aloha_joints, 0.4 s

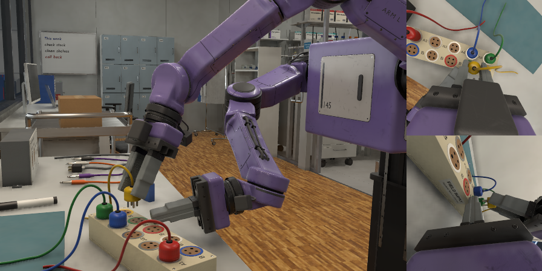R joints 75 -16 66 61 -25 94 -6, 606 151 861, 98 -2 -18, 18 -1 98, 0. L joints 131 -14 12 80 -26 -41 84, 645 125 906, 43 21 -88, 46 -89 1, 29. Torso joints 700. Camera 751 847 1111, -31 -94 -15, -95 31 1
[2.290, -0.241, 0.217, 1.389, -0.454, -0.710, 1.461, 0.30, 1.311, -0.282, 1.153, 1.066, -0.439, 1.647, -0.098, 0.00, 0.700]

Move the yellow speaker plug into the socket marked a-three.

[2.202, -0.238, 0.199, 1.236, -0.384, -0.990, 1.833, 0.00, 1.286, -0.282, 1.168, 1.044, -0.400, 1.603, -0.104, 0.00, 0.699]
